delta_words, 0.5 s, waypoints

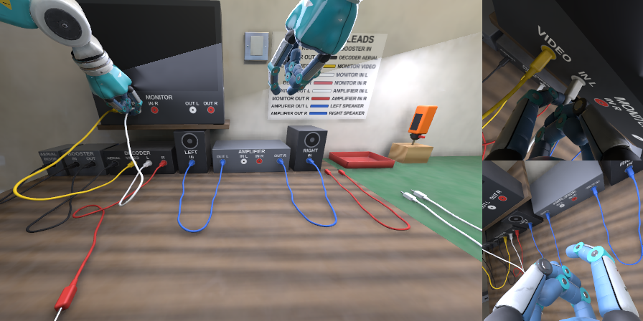R 79 -22 315, -26 76 60, 30 65 -69, 0, tips 0 18 96, 15 0 123, 0 -16 68, -15 0 123. L -312 30 477, -3 77 64, -3 -64 77, 0, tips 0 -17 96, 4 0 118, 0 16 68, -4 0 119. Base. Head 0 20. Camera 1061, 0 35 94, 100 0 0

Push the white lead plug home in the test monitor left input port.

R right 0t500506489i500500500m500499510r500500500 L right 1 up 3 tipaway 0t500494489i521500508m500501509r484500506
